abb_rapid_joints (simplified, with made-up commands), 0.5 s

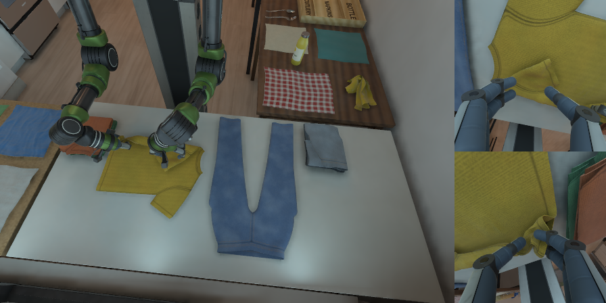R joints -4 5 92 40 -105 130, 398 -122 44, -50 0 -86, -26 -95 15, 13, tips 0 -16 145, 12 14 146, -12 14 146. L joints -7 5 104 40 -102 122, 458 103 102, -18 0 -98, 18 -98 -3, 45, tips 0 32 146, 12 -31 147, -12 -31 147. Torso joints 657. Base. Camera 826 329 838, -48 -2 -88, -11 99 3
T_ROB_R: MoveAbsJ [-4.4,4.5,91.9,40.3,-104.6,130.2], v10, fine, tool0;
T_ROB_R: g_MoveTo 12.7;
T_ROB_R: Set_thumb [0.0,-15.6,145.3];
T_ROB_R: Set_index [11.5,14.1,146.0];
T_ROB_R: Set_middle [-11.5,14.3,146.4];
T_ROB_L: MoveAbsJ [-6.9,4.9,104.3,40.0,-101.5,122.2], v10, fine, tool0;
T_ROB_L: g_MoveTo 45.4;
T_ROB_L: Set_thumb [0.0,31.9,145.8];
T_ROB_L: Set_index [11.5,-30.6,146.8];
T_ROB_L: Set_middle [-11.5,-30.6,146.9];
Set_torso [657.2];
Set_base [0.0,0.0,0.0];

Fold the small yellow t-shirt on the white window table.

T_ROB_R: MoveAbsJ [-4.0,5.2,90.8,40.2,-104.5,129.6], v10, fine, tool0;
T_ROB_R: g_MoveTo 25.9;
T_ROB_R: Set_thumb [0.0,-22.1,145.4];
T_ROB_R: Set_index [11.5,21.3,146.4];
T_ROB_R: Set_middle [-11.5,20.7,146.6];
T_ROB_L: g_MoveTo 45.5;
T_ROB_L: Set_thumb [0.0,32.0,145.7];
T_ROB_L: Set_index [11.5,-30.7,146.7];
T_ROB_L: Set_middle [-11.5,-30.7,146.8];
